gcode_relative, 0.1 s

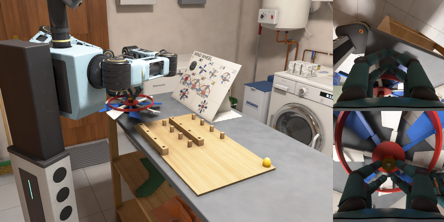R 468 28 80, 0 0 -100, -10 100 0, 24, tips 18 -20 131, 19 21 131, -19 13 129, -19 -11 129. L 501 184 45, -3 -17 -99, 99 -15 0, 0, tips 19 5 130, 19 -8 130, -19 -7 130, -19 7 130. Base. Camera -609 -862 553, 78 50 -37, 54 -84 0

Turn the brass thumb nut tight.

T1 G91 G1 X0.0 Y0.0 Z0.0 A0.0 B0.0 C0.0 S9.9
T1 M100 (thumb) 0.0 -2.4 1.0
T1 M100 (index) 1.0 3.2 1.2
T1 M100 (middle) 0.0 -1.6 -0.1
T1 M100 (ring) 0.0 1.6 -0.1
